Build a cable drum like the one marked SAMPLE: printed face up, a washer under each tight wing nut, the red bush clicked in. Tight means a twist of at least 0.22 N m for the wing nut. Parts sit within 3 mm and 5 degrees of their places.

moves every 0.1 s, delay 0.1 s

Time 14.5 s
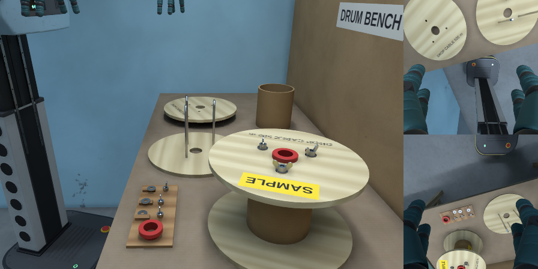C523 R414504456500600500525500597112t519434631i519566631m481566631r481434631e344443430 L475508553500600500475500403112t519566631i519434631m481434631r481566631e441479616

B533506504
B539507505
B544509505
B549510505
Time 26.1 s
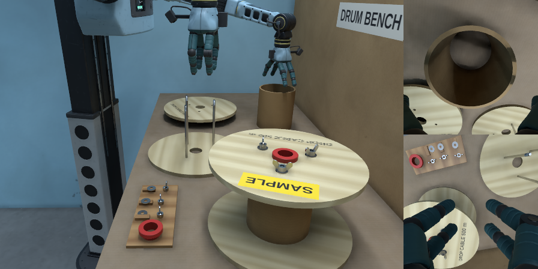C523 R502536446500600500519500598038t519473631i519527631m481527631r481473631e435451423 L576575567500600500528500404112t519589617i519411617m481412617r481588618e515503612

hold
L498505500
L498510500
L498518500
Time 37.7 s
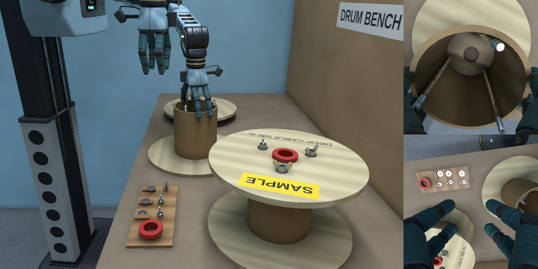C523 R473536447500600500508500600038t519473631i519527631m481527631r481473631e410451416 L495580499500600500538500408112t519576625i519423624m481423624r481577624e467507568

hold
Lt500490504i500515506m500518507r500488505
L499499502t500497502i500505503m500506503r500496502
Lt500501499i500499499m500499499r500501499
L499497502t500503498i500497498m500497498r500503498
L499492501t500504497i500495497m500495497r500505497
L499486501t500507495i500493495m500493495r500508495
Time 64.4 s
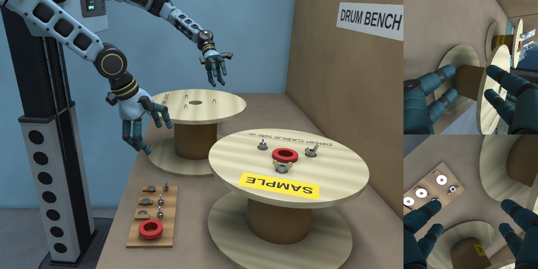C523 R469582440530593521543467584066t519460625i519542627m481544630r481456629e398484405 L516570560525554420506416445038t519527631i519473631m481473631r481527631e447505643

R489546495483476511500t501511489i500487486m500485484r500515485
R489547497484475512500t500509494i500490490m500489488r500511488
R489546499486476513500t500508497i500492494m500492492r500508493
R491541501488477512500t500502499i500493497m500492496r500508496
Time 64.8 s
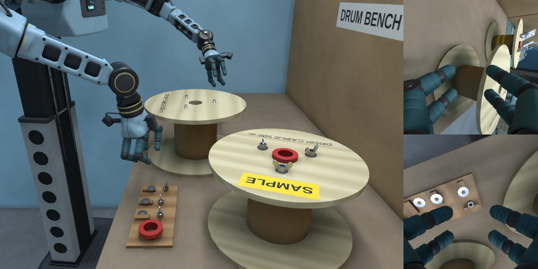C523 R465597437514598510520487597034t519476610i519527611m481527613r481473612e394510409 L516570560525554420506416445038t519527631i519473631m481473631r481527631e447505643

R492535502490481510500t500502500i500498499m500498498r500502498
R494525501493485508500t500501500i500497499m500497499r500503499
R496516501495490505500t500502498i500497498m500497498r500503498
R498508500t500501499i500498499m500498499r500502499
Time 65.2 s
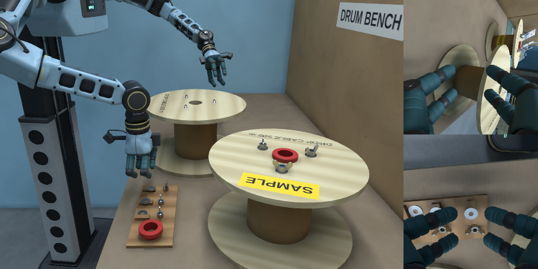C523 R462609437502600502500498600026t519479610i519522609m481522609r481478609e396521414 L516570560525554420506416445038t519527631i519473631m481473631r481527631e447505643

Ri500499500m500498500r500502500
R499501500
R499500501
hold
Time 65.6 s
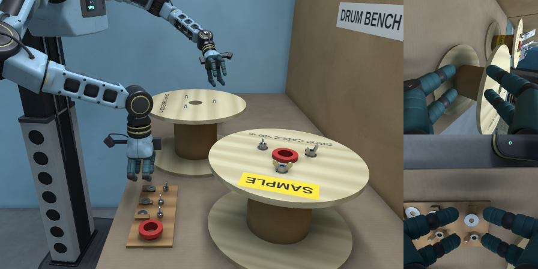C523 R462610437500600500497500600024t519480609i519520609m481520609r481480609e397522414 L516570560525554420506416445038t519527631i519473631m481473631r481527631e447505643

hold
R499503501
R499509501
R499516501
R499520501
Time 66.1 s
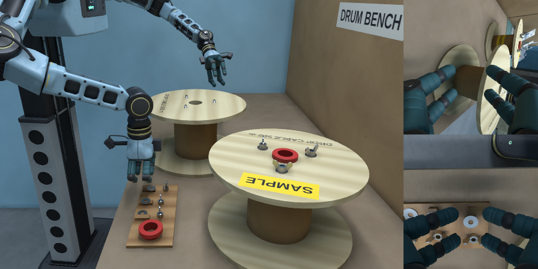C523 R462613437500600500497500600024t519480609i519520609m481520609r481480609e397523415 L516570560525554420506416445038t519527631i519473631m481473631r481527631e447505643

R499520501
R499517500
R499511500
hold
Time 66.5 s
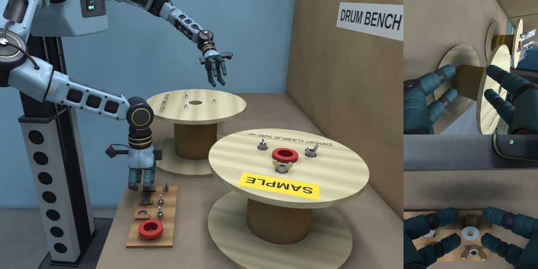C523 R462619438500600500497500600024t519480609i519520609m481520609r481480609e398527418 L516570560525554420506416445038t519527631i519473631m481473631r481527631e447505643

hold
R499500501
hold
hold
R499500500t500504500i500495500m500495500r500505500
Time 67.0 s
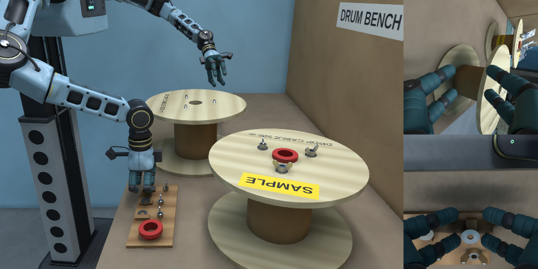C523 R462619438500600500497500600024t519480609i519520609m481520609r481480609e398527418 L516570560525554420506416445038t519527631i519473631m481473631r481527631e447505643

R499501500
Rt500505500i500495500m500495500r500505500
Rt500504500i500496500m500496500r500504500
Rt500502499i500496498m500496498r500504498
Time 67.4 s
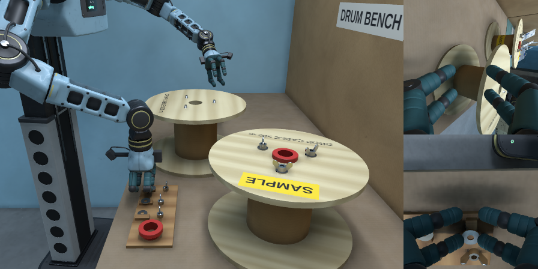C523 R462619438500600500497500600013t519485609i519515609m481515609r481485609e398527418 L516570560525554420506416445038t519527631i519473631m481473631r481527631e447505643

R499499500t500502498i500495497m500494497r500506497
R499494500t500503498i500495497r500507496
R499486500i500496498m500493496
R500476501r500508496
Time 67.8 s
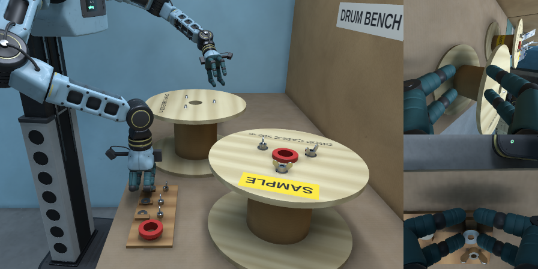C523 R462618438500600500497500600005t519488607i519509606m481515609r481486609e397526417 L516570560525554420506416445038t519527631i519473631m481473631r481527631e447505643

R500467502500499500500t500501500i500498499m500491495
R502455504500496500500i500498499r500509495
R504444506500494501500t500498503i500504504m500498500r500502500
R506435508500492501500
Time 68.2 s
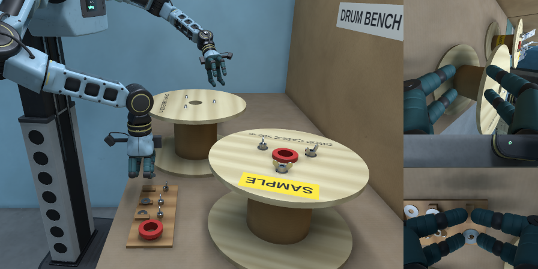C523 R463605439500600500494500600003t519489607i519508606m481515610r481486610e397519413 L516570560525554420506416445038t519527631i519473631m481473631r481527631e447505643

R506430509500492501500i500504503m500497499r500503499
R508428512500491500500
R511429516500490500500m500496498
R518436525501489501500r500504498
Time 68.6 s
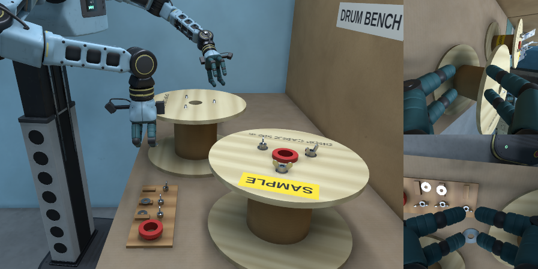C523 R466582442501600499485501599009t519487609i519512609m481514610r481486610e399510409 L516570560525554420506416445038t519527631i519473631m481473631r481527631e447505643

R525446535501489501500
R533463546501489501500m500496497
R539477554500489500500m500495497r500505497
R543489558500490500500
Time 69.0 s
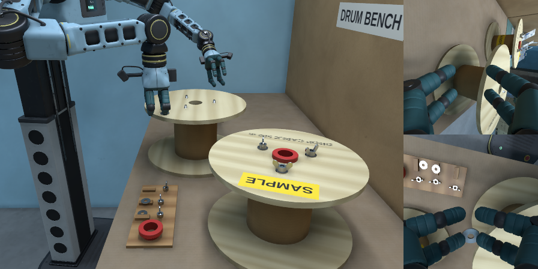C523 R475568455500600500473500596009t519487609i519512609m481514610r481486610e410520415 L516570560525554420506416445038t519527631i519473631m481473631r481527631e447505643

R544496561500490500500
R544500561500491500500r500506496e561514543
R543502561500491499500m500494496e558505544
R542502559500491499500
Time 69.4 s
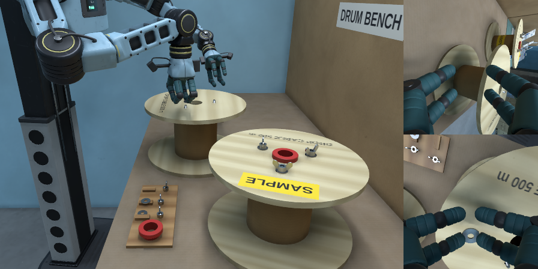C523 R490568475499600500463499593009t519487609i519512609m481514610r481486610e430527429 L516570560525554420506416445038t519527631i519473631m481473631r481527631e446505643

R541502556500491498500r500507495
R536502550500492498500m500493495
R530502542500494498500
R522502531500496499500r500508495
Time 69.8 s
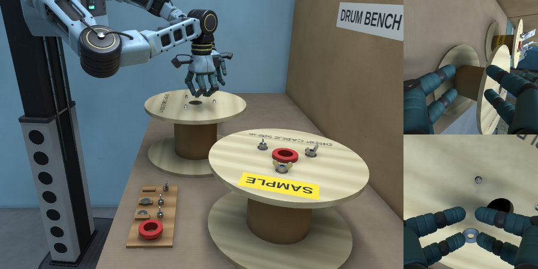C523 R502569492499600499455500589009t519487609i519512609m481514610r481486610e444526444 L516570560525554420506416445038t519527631i519473631m481473631r481527631e446505643

R514501520501497499500m500492495r500508494
R507500511m500492494
R503500504r500509494
R500500501500500499500m500491494
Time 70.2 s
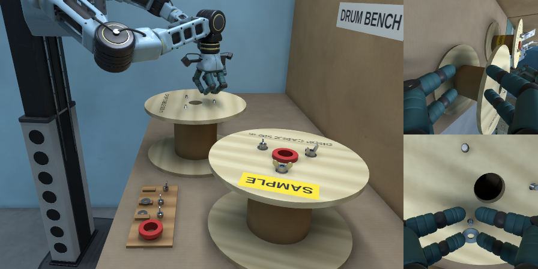C523 R506569497499600500452500588009t519487609i519512609m481514610r481486610e447525449 L516570560525554420506416445038t519527631i519473631m481473631r481527631e446505643

Rr500509493
Rm500491493
Rm500490493r500510493
hold
Rr500510492
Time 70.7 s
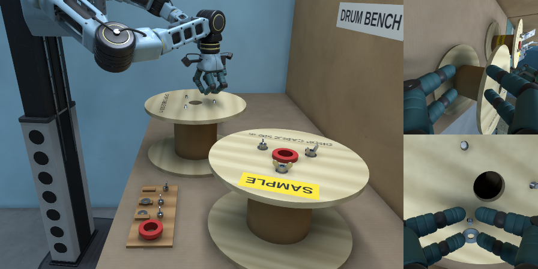C523 R506569497500600500453500588009t519487609i519512609m481514610r481486610e447525449 L516570560525554420506416445038t519527631i519473631m481473631r481527631e446505643

R499500498m500489492r500511492
hold
hold
Rm500488491r500512491
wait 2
R498504499t500499500i500502500m500489491r500511491
R498508499
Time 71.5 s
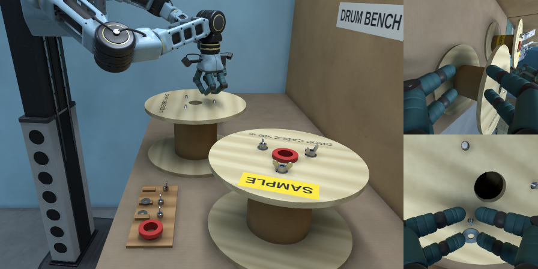C523 R506569497500600500453500588009t519487609i519512609m481514610r481486610e447525449 L516570560525554420506416445038t519527631i519473631m481473631r481527631e446505643

R498513498m500489490
R498514499r500511491
R499513499
R498511499
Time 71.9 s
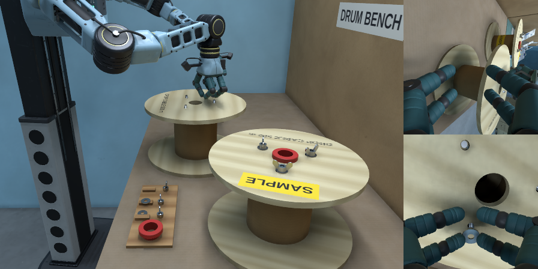C523 R506573497500600500453500588012t519486609i519514609m481514609r481486610e446527449 L516570560525554420506416445038t519527631i519473631m481473631r481527631e446505643

R499510500r500511490
R498508499
R499506499
hold
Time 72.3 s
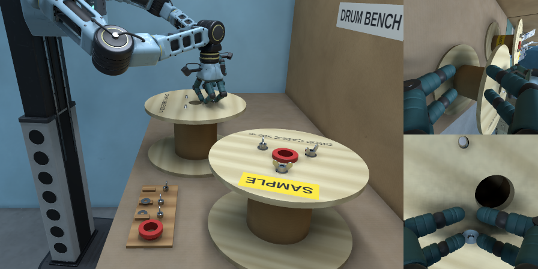C523 R506577497500600500453500588012t519486609i519514609m481514609r481485609e446527449 L516570560525554420506416445038t519527631i519473631m481473631r481527631e446505643

hold
hold
Rt500494500i500506500m500494493r500506492
Rt500490500i500510500m500499494r500501493
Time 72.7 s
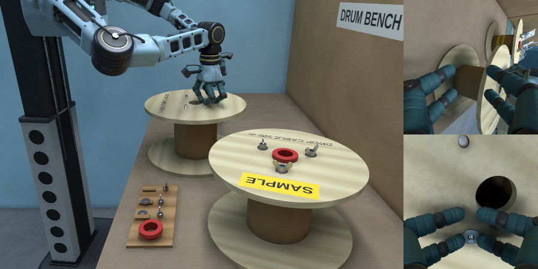C523 R506577497500600500453500588012t519486609i519514609m481515609r481485609e446527450 L516570560525554420506416445038t519527631i519473631m481473631r481527631e446505643

Rt500490500m500501494r500499494
Rt500493500m500502496r500497497
Rt500495500m500504499r500496500
Rm500506504r500494504
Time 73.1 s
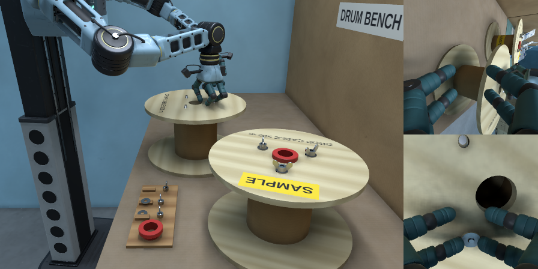C523 R506577497500600500453500588032t519475609i519523609m481516603r481483604e446527450 L516570560525554420506416445038t519527631i519473631m481473631r481527631e446505643

R499498499m500507505r500494505
R499493499t500500499
R497488497t500501500r500497503
R491484488500502500500m500502501
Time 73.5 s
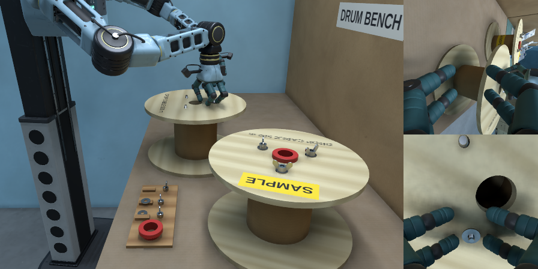C523 R506576497500600500453500588032t519475609i519524609m481523608r481477608e446527449 L516570560525554420506416445038t519527631i519473631m481473631r481527631e446505643

R483484475500503500500m500501501
R474488459500506500500r500499500
R467492447500507500500
R462496440500508501500
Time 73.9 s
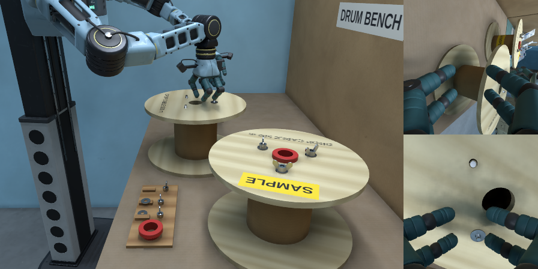C523 R501572489501600500456501590032t519476609i519524609m481524609r481476609e440527439 L516570560525554420506416446038t519527631i519473631m481473631r481527631e446505643

R461497438500508501500
R460497438500508501500
R461497438500509501500
R460497438500509501500
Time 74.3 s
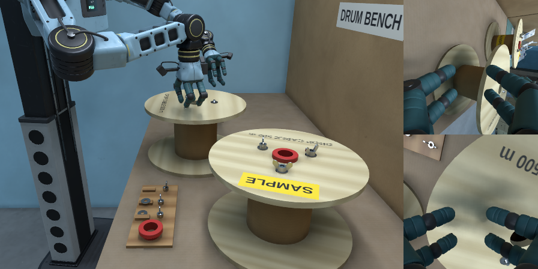C523 R489571469501600500465500594032t519476609i519524609m481524609r481476609e424523423 L516570560525554420506416445038t519527631i519473631m481473631r481527631e446505643

R460499438500509501500
R461505439500509501500
R462513440500509501500
R465526445499510501500
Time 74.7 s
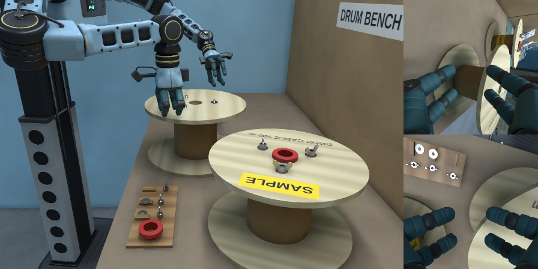C523 R477571449501600501474500597032t519476609i519524609m481524609r481476609e407511410 L516570560525554420505416445038t519527631i519473631m481473631r481527631e446505643

R469537451499510501500
R474549460499509500500
R478556467500509500500
R481560472500509500500
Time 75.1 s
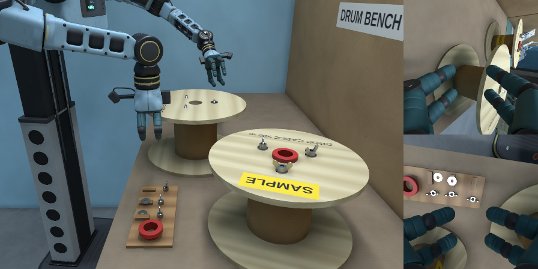C523 R467584433500600500485500599032t519476609i519524609m481524609r481476609e400504407 L516570560525554420506416445038t519527631i519473631m481473631r481527631e447505643

R483560476500508500500
R485554480499507500500
R488545484499506499500
R491532489499504499500
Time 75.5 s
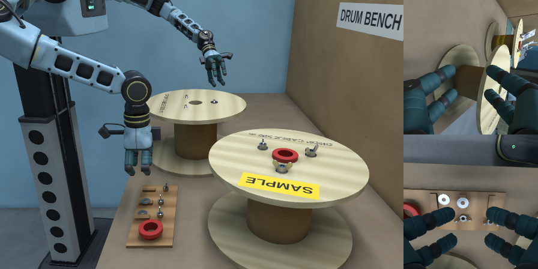C523 R462603425499600501494499600032t519476609i519524609m481524609r481476609e398510409 L516570560525554420506416445038t519527631i519473631m481473631r481527631e447505643

R494522493
hold
R498505499499501500500
hold
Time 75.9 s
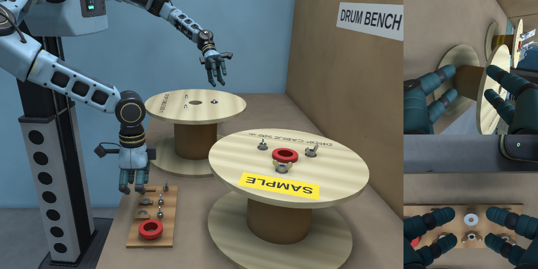C523 R461610422500600500497500600032t519476609i519524609m481524609r481476609e398512410 L516570560525554420506416445038t519527631i519473631m481473631r481527631e447505643

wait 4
R500499501
hold
hold
R499499501
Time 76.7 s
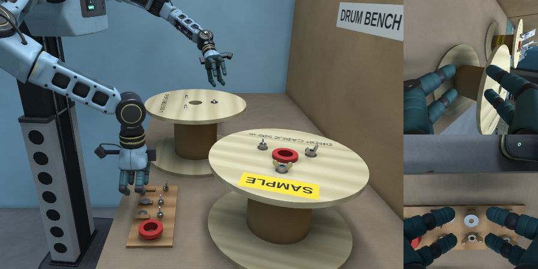C523 R461610423500600500497500600032t519476609i519524609m481524609r481476609e398513410 L516570560525554420506416445038t519527631i519473631m481473631r481527631e447505643

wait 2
R499505501t500504500i500496500m500496500r500504500
R499511501t500505498i500493497m500493497r500507497
R499518501t500503500i500497500m500497500r500504500
R499520501t500505497i500492496m500492496r500508496
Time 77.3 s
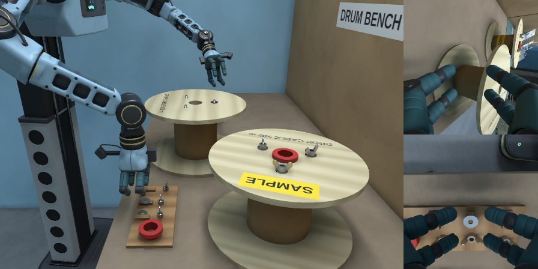C523 R461612423500600500497500600024t519480608i519520608m481520608r481480608e399515411 L516570560525554420506416445038t519527631i519473631m481473631r481527631e447505643

R499518501t500500501i500501501m500500501r500499501
R499515501
Rm500503502
hold
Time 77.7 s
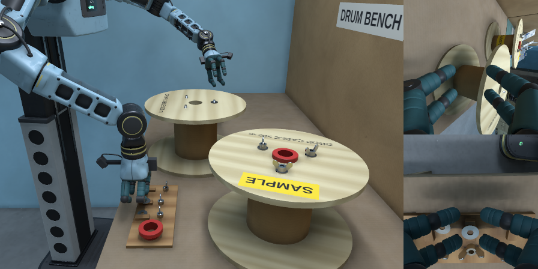C523 R461618423500600500497500600022t519481609i519519608m481519608r481481608e399519413 L516570560525554420506416445038t519527631i519473631m481473631r481527631e447505643

hold
hold
R499501501t500505500i500495500m500495500r500505500
hold
R500501500t500505500i500495500m500495500
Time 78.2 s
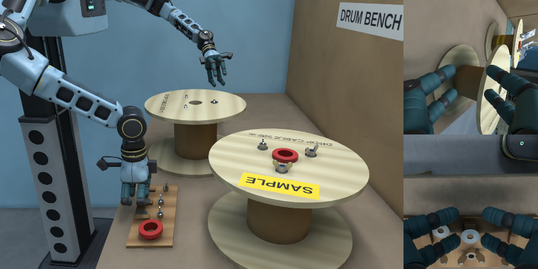C523 R461619423500600500497500600019t519483609i519518609m481518609r481482609e399519413 L516570560525554420506416445038t519527631i519473631m481473631r481527631e447505643

Rt500504500i500496500m500496500r500504500
Rt500504498i500495497m500495497r500505497
R499499500t500507494i500489492m500488492r500512492
R499494500t500508493i500487490m500485489r500515489
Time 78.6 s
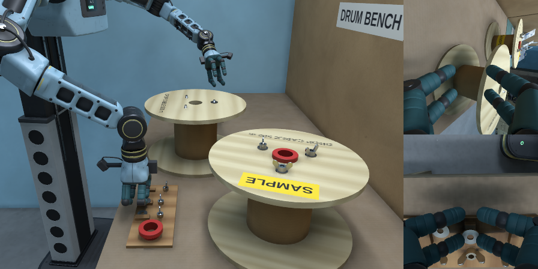C523 R461619423500600500497500600008t519488608i519512607m481514609r481485609e400519413 L516570560525554420506416445038t519527631i519473631m481473631r481527631e447505643

R499487501t500505497i500492495m500487491r500513491
R499479503500499500500t500495504i500507506m500498500r500503500
R500471505500498500500i500508507
R503462513500496500500m500498500r500504500
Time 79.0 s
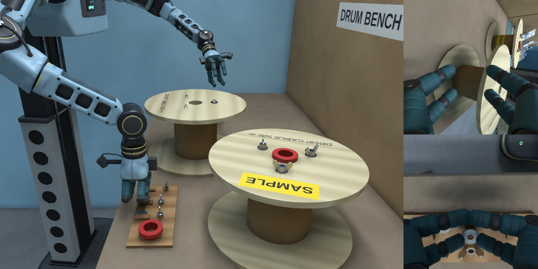C523 R461615423500600500497500600001t519490607i519508605m481514609r481485609e399515411 L516570560525554420506416445038t519527631i519473631m481473631r481527631e447505643

R506455522501493500500t500498502m500497500
R507449530501490500500r500504499
R508445534501488500500m500496498
R509442536500488500500r500504498
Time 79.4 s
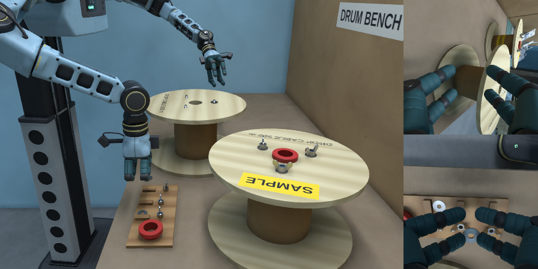C523 R463601430500600500489500599009t519487609i519512609m481515611r481486611e399508408 L516570560525554420506416445038t519527631i519473631m481473631r481527631e447505643

R509442537500488501500m500495497r500505498
R510444540500487501500r500505497
R511447543500487501500
R513453548501486500500m500494496
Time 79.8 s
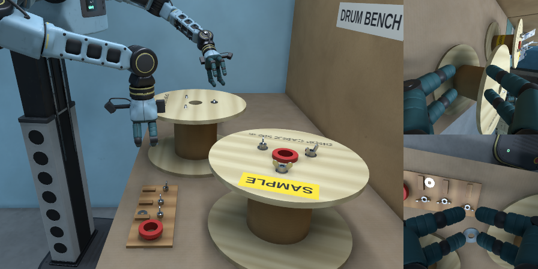C523 R466582442500600499475501597009t519487609i519512609m481515611r481486611e402507408 L516570560525554420506416445038t519527631i519473631m481473631r481527631e447505643

R514460553501486500500r500505496
R516470559501486500500m500494495
R517480564500486500500m500493495r500506495
R518489567500487500500
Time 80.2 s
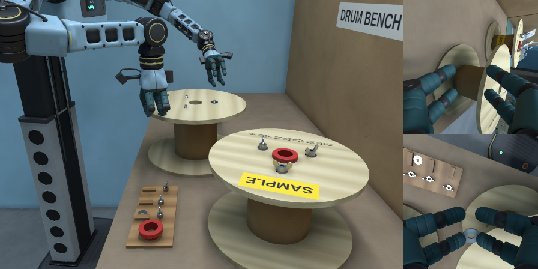C523 R471570460500600500461500592009t519487609i519512609m481514610r481486611e412518414 L516570560525554420506416445038t519527631i519473631m481473631r481527631e447505643

R518495568500487500500
R517499568500487500500m500498499r500502499e549524543
R517500567500487500500m500503502r500498502e549515543
R516501565500488499500r500496502e548504541
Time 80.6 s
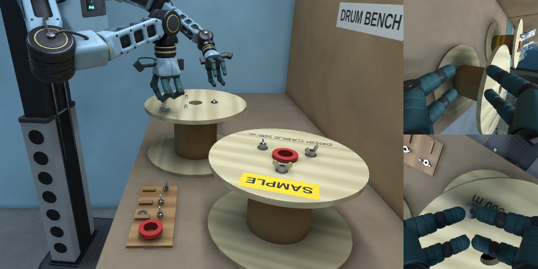C523 R477568482499600500448500585009t519487609i519513609m481509607r481491607e428527428 L516570560525554420506416445038t519527631i519473631m481473631r481527631e447505643

R516501562501489499500m500503502r500497502e544499539
R514501554501490499500m500502501e536498536
R511501544501492499500
R507500532501494499500
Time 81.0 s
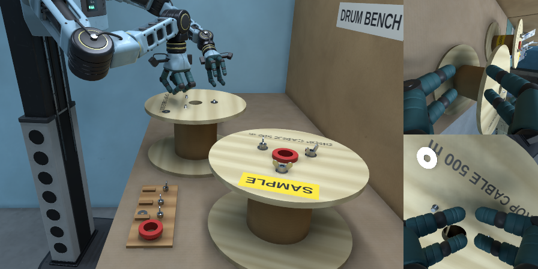C523 R482569501500600499438500578009t519487609i519513609m481512609r481488609e441527440 L516570560525554420506416445038t519527631i519473631m481473631r481527631e446505643

R504500521501496500500
R502500511
hold
hold
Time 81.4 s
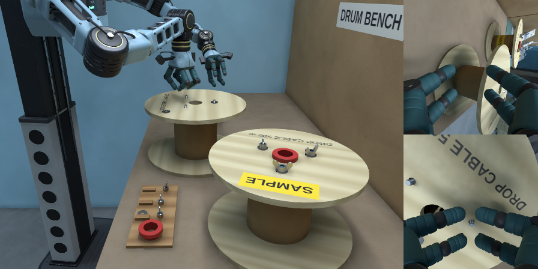C523 R484569509499600500434500575009t519487609i519513609m481512609r481488609e444527445 L516570560525554420506416445038t519527631i519473631m481473631r481527631e446505643

R499499499500500499500
hold
hold
R497500495t500493500i500508500m500508500r500492500
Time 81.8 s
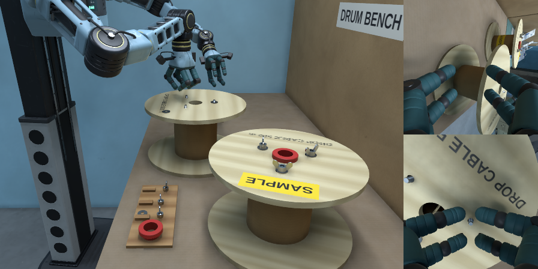C523 R484569509500600500434500575009t519487609i519513609m481512609r481488609e444527445 L516570560525554420506416445038t519527631i519473631m481473631r481527631e446505643

R495500488500499500500
R490499475500498500500i500506500
R486499463
R482499451500497500500
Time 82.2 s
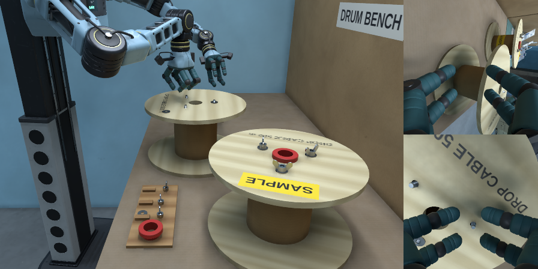C523 R483569504500600500433500574023t519480609i519520609m481520609r481481609e440527439 L516570560525554420506416446038t519527631i519473631m481473631r481527631e446505643

R479499444500497500500
R478499441500497501500
R479499444500497501500
R481499451500497501500
